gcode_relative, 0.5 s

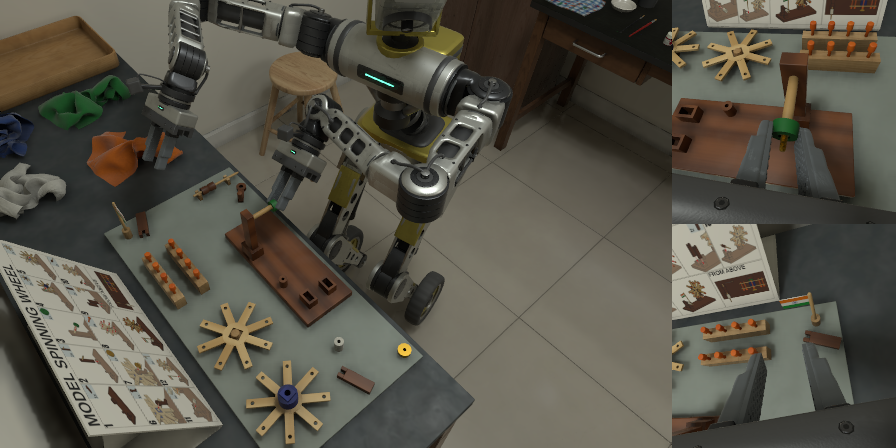R 531 -269 205, 65 0 -76, -12 -99 -10, 34. L 427 -36 138, 77 -1 -63, -22 -94 -26, 21. Base. Camera 944 473 938, -52 -36 -77, -59 81 2

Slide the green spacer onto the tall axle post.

T2 G91 G1 X43.1 Y-11.2 Z0.9 A0.0 B0.0 C0.0 S0.0
